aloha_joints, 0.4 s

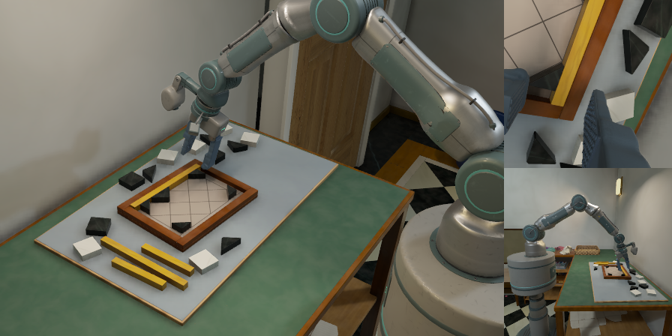R joints 4 54 81 7 25 78, 760 -42 94, 34 2 -94, 94 3 34, 53. Torso joints 231. Base. Camera -73 1024 972, 43 -71 -56, -83 -55 6
[0.075, 0.935, 1.421, 0.114, 0.438, 1.369, 0.59, 0.231, 0.000, 0.000, 0.000]

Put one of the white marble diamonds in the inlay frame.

[0.267, 1.038, 1.186, 0.214, 0.739, 0.943, 0.59, 0.231, 0.000, 0.000, 0.000]
